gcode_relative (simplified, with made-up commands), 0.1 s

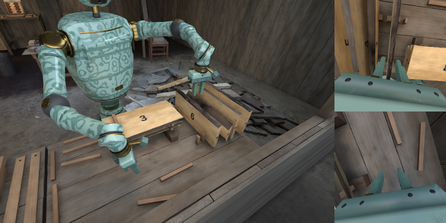R 611 -284 93, 15 26 -95, 88 -48 1, 38. L 610 161 240, 1 0 -100, -48 -88 0, 28. Base. Camera 935 -510 671, -48 63 -61, 77 63 3

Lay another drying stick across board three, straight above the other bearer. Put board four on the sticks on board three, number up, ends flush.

M100 (base) 8.2 2.7 0.7
